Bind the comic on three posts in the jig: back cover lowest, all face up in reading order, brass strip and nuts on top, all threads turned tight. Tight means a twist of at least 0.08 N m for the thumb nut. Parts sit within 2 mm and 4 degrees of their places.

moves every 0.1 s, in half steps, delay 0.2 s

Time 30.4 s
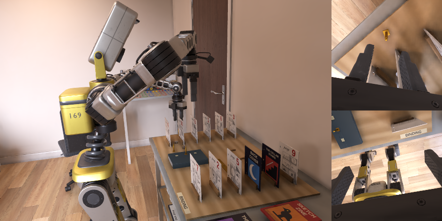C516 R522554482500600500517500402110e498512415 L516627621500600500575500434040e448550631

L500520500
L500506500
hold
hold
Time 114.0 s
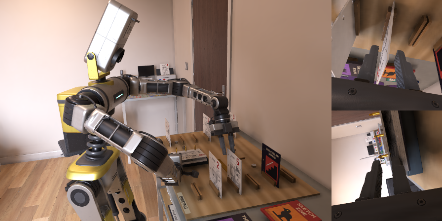C516 R511634511519514597504599485016e486576408 L562617482510591459598498519026e518560565

hold
hold
R501498497 L500496500
R501496487 L500478500
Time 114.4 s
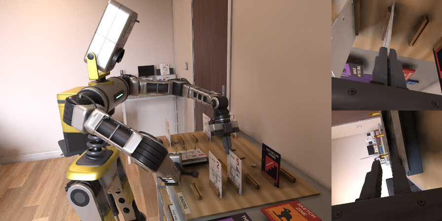C516 R511634511519514597504599485016e486576408 L562617482510591459598498519002e518560565

R500494476e489494481 L498458504
R497490475502500492500e482500474 L492448527499500503500
R494484477502502482500 L487448555497502507500
R493482483503502476500 L483456580497504509500e484478572
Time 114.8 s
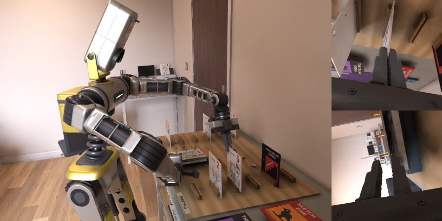C516 R512633508519514597504599485016e484575404 L561611483510591459598498519002e518556568

R492480488505502472510 L476464592496504512500
R493478490505504472500 L470470597495506518500
R492478488505504472500 L461474595494508523500
R492480488502502472500 L452482582492508530500
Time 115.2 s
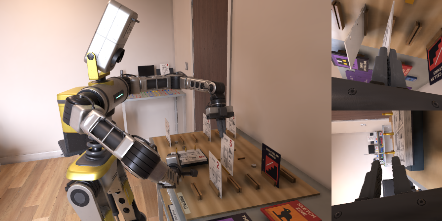C516 R510629505522508597520597487026e480577400 L558602498504590457598505518002e515553581

R490480490503502473500 L444488570490510534500
R492478488505504472500 L442492557490510534500
R492478488505504472500 L441494545491512536500
R492478488505502472500 L443496537489512537500
